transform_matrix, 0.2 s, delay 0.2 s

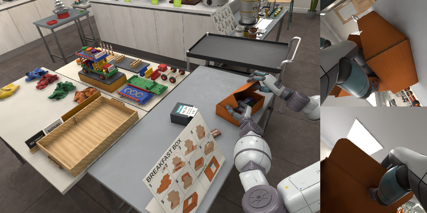R 720 124 216, 93 18 -33, 30 19 94, 3, tips 22 46 152, 30 68 153, 6 71 153. L 721 263 106, 99 11 -8, -11 99 -1, 0, tips 20 -46 152, 27 -63 153, 6 -64 152. Base. Camera 29 1009 959, 70 -31 -64, -49 -87 -11
right matrix: -0.228 0.297 0.927 0.720 0.965 0.193 0.175 0.124 -0.127 0.935 -0.331 0.216; gripper: 0.003; thumb: 0.022 0.046 0.152; index: 0.030 0.068 0.153; middle: 0.006 0.071 0.153
left matrix: -0.077 -0.112 0.991 0.721 -0.017 0.994 0.111 0.263 -0.997 -0.008 -0.078 0.106; gripper: 0.000; thumb: 0.020 -0.046 0.152; index: 0.027 -0.063 0.153; middle: 0.006 -0.064 0.152
base: 0.000 0.000 0.000

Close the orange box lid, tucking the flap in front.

right matrix: -0.179 -0.046 0.983 0.719 0.974 0.133 0.184 0.123 -0.139 0.990 0.021 0.208; gripper: 0.000; thumb: 0.024 0.065 0.145; index: 0.029 0.057 0.149; middle: 0.006 0.066 0.151
left matrix: -0.075 -0.113 0.991 0.722 -0.016 0.994 0.112 0.263 -0.997 -0.007 -0.076 0.106; thumb: 0.023 -0.069 0.143; index: 0.029 -0.048 0.146; middle: 0.006 -0.059 0.150
